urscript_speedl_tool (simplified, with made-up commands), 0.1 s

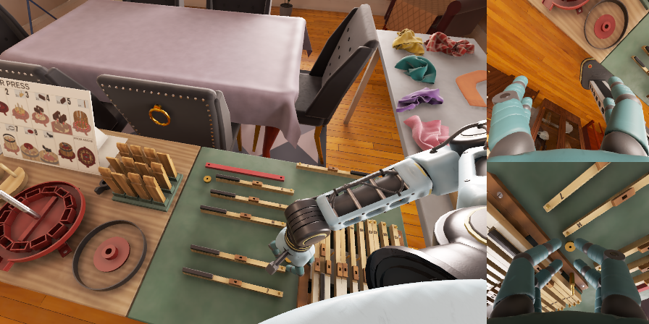R 118 638 182, 0 100 0, -68 0 73, 17, tips 19 -17 131, 19 17 131, -19 17 131, -19 -16 131. L -489 358 19, 0 100 0, 91 0 41, 112, tips 19 66 131, 19 -66 131, -19 -66 131, -19 66 131. Base. Camera 729, 0 79 61, 100 0 0

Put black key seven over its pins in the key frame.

right: speedl(in_tool([0.164, 0.034, 0.003, 0.02, -0.06, 1.22]), a=5)
right: rq_move(216)
right: set_thumb([0.000, 0.000, 0.000])
right: set_index([0.000, 0.000, 0.000])
right: set_middle([0.000, 0.000, 0.000])
right: set_ring([0.000, 0.000, 0.000])
left: speedl(in_tool([-0.004, -0.003, 0.000, 0.00, 0.00, 0.00]), a=5)
left: rq_move(0)
left: set_thumb([0.000, 0.000, 0.000])
left: set_index([0.000, 0.000, 0.000])
left: set_middle([0.000, 0.000, 0.000])
left: set_ring([0.000, 0.000, 0.000])
set_base([0.000, 0.000, 0.00])
